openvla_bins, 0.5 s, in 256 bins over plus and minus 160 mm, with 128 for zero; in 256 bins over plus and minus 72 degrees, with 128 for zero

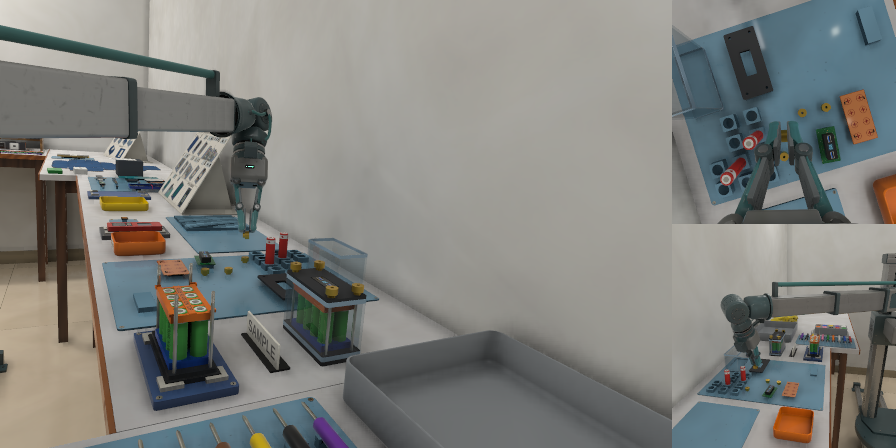R -173 1 904, 2 97 -22, -97 -4 -26, 7. Base. Camera 1086, 9 -98 -19

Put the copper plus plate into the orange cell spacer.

113 139 96 144 154 135 13 128 128 128
